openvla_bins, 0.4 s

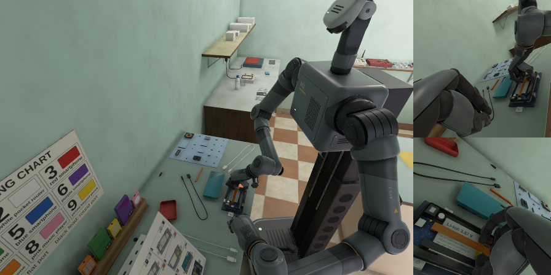R 151 256 1061, 5 81 59, -88 -25 42, 7, tips 17 30 108, 25 63 109, 6 44 75, -13 40 67. L 119 317 749, -7 47 88, 40 82 -40, 0, tips 16 -41 123, 24 -52 125, 6 -51 124, -13 -52 121. Base. Camera 1687, -3 -80 -60

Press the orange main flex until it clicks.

127 125 125 128 128 128 18 128 128 128 128 127 128 128 128 128 128 128 128 128 128 128 128 128 128 0 128 128 128 128 128 128 128 128 128 128 128 128 128 128 128
